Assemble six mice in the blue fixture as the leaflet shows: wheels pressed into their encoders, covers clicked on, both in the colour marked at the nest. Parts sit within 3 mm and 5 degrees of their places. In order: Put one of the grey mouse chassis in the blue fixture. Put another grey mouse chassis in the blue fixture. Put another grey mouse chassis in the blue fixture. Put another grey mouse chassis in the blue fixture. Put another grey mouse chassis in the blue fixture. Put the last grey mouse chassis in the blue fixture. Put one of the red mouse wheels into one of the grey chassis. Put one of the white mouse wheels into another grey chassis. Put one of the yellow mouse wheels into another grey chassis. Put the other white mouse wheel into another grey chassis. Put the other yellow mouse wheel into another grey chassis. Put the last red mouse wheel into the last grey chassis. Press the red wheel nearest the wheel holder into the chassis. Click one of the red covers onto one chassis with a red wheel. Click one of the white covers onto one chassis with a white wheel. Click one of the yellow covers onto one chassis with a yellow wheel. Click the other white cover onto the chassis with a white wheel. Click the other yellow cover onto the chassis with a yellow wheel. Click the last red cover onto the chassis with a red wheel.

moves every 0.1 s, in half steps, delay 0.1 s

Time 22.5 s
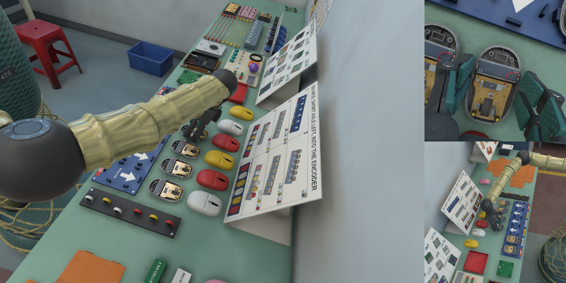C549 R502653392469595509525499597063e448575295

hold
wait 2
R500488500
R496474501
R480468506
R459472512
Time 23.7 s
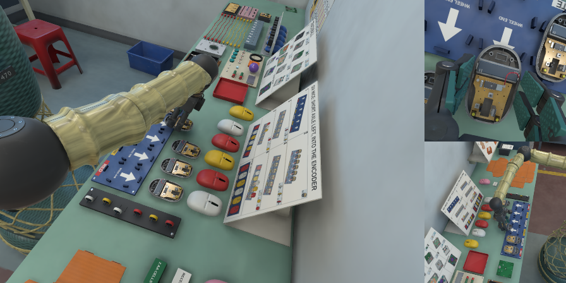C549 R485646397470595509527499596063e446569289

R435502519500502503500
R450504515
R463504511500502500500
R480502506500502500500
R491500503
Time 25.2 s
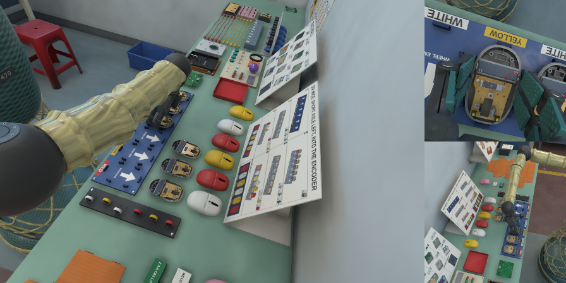C549 R468651402470595510529499596064e445570287

hold
hold
hold
R499484501
R503466497
R519460479
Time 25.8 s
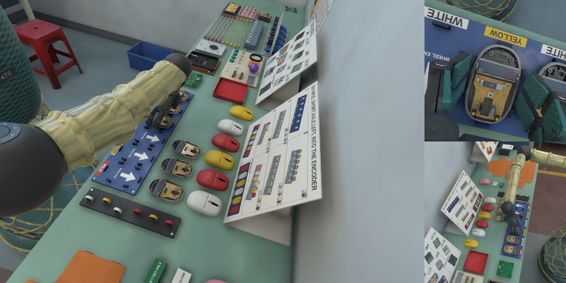C549 R468650402470595510529499596071e445569287

R540468458500502500500
R557480441
R564492431500502500500
R567498428500502500500
R567500428
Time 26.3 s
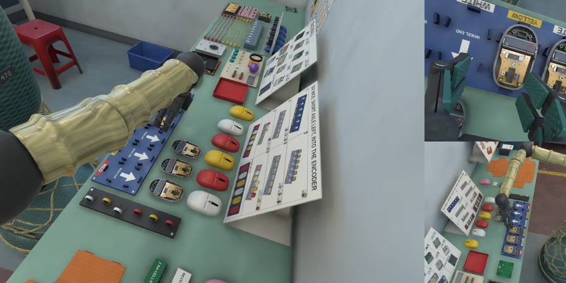C549 R479643390470595510530499595071e442566281

R561502437500502500500
R553506445
R540510458499502499500
R527514470
R514510486
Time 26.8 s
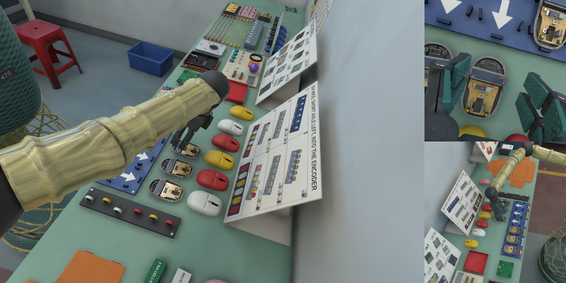C549 R494644374470595511532499595071e439568275

hold
R499500501
hold
R500502500
R500514500
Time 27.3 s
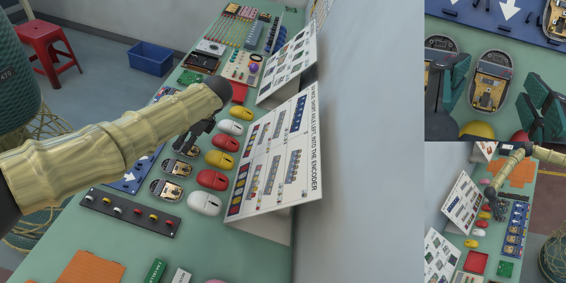C549 R496646372470595511532499595071e439569275

R499528501
R499532501
R500528500
R500518500
R499512501
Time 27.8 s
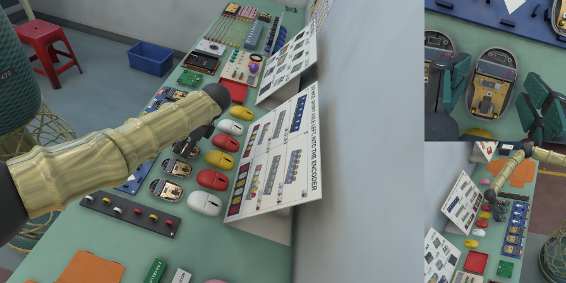C549 R496652372470595511532499595071e439572275

hold
R500502500
R500500500500500500486
hold
hold
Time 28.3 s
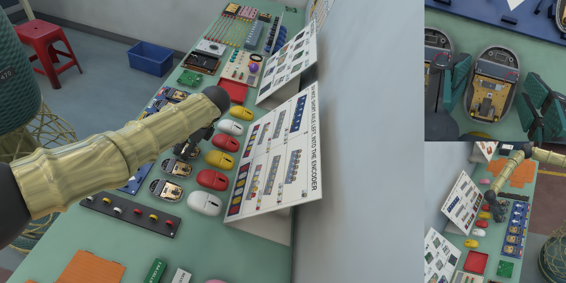C549 R496653372470595511532499595065e440573276

hold
hold
R500500500500500500493
R500500500500500500504
hold
hold
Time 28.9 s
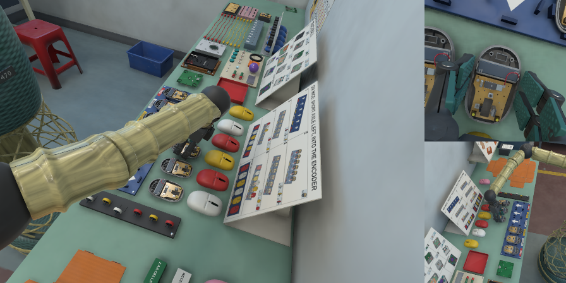C549 R496653372470595511532499595063e440573276

hold
hold
R500488500
R496474501
R480468506
R462470513
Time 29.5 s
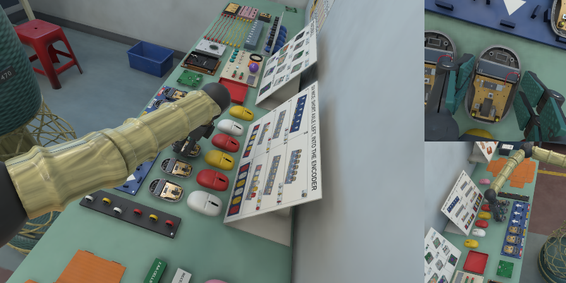C549 R495650372470595511532499595063e439571275

R439480518500498500500
R424490522
R415496525499498501500
R415498525500498503500
R424500522501496501500
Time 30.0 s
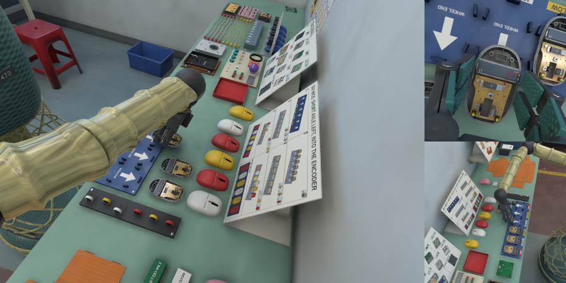C549 R476647378471595510530500595063e436567271

R435500519
R448502515
R462504513
R480504506
hold
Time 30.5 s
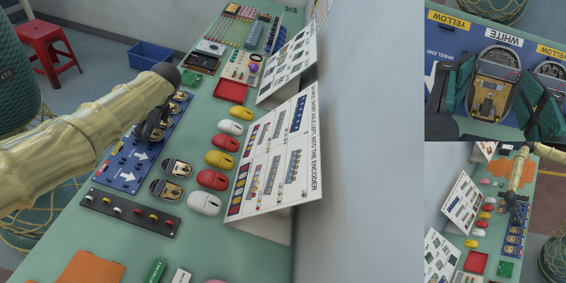C549 R462647382470595510529499596063e435566269

R500500500
hold
hold
R500504500
R500510500
R500514500
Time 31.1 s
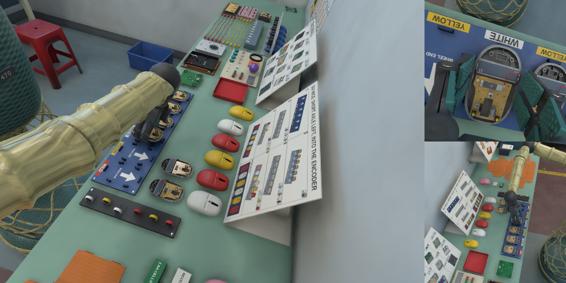C549 R462648382470595510529499596063e435566268

R500516500
R500514500
R500508500500500500510
R500504503500500500508
hold
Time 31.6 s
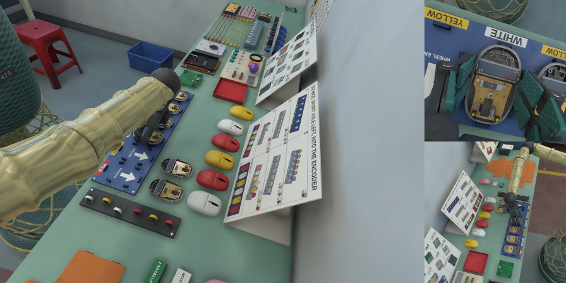C549 R462651382470595510529499596064e435568269

R500500500
hold
hold
hold
R499482501
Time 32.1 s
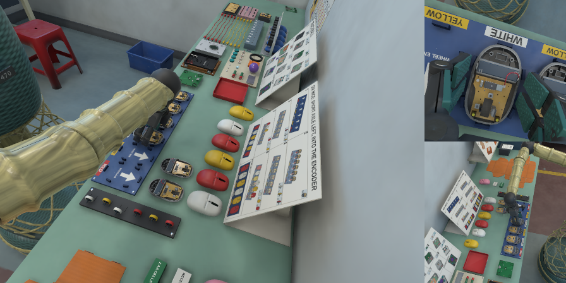C549 R462651382470595510529499596071e435568269

R503464497
R521460479500498500500
R540468458500496500503
R554482441500496500500
R564492431500496500500
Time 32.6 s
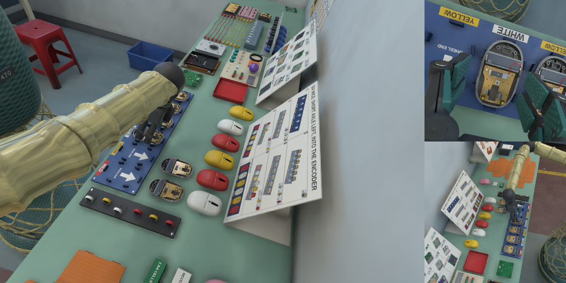C549 R466644378470595510528499596072e433564266

R567496428500496500500
R567500428499494501500
R560502435
R553506445499496499500
R540510458
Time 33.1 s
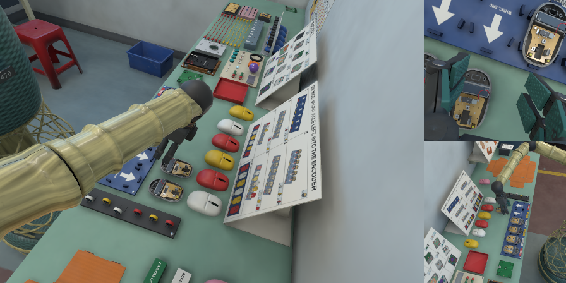C549 R483643359469595509524499597074e430565261

R527514470499498499500
R514510486
R504504496
hold
hold
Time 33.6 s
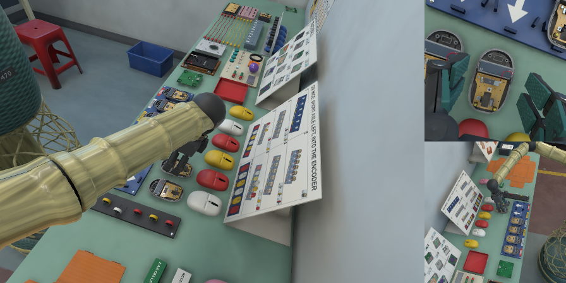C549 R490645352469595508522499598074e430567260

R500516500e500518497
R500530500e503524500
R499534499
R499528501
R499520501
